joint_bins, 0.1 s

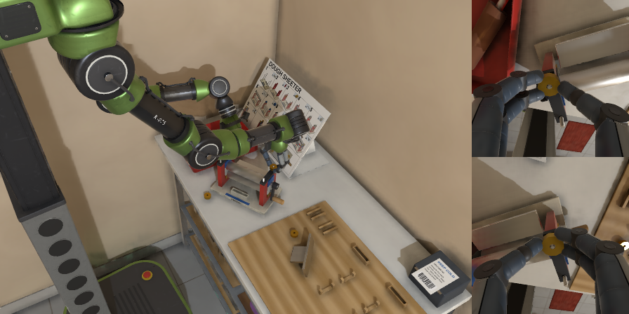R joints 0 27 56 39 -92 75, 607 -151 149, 0 0 -100, 23 -97 0, 15, tips 0 -17 145, 12 13 146, -12 18 146. L joints -18 14 76 38 -76 107, 531 4 150, 0 0 -100, 7 -100 0, 15, tips 0 17 143, 12 -16 146, -12 -13 145. Torso joints 830. Base. Camera -94 -996 1223, 39 61 -69, 84 -55 0

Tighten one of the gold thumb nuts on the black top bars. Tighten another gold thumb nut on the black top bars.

128 124 135 127 138 145 1 128 127 128 128 128 128 128 129 128 128 131 123 129 118 111 1 128 128 128 128 128 128 128 128 128 128 128 128 128
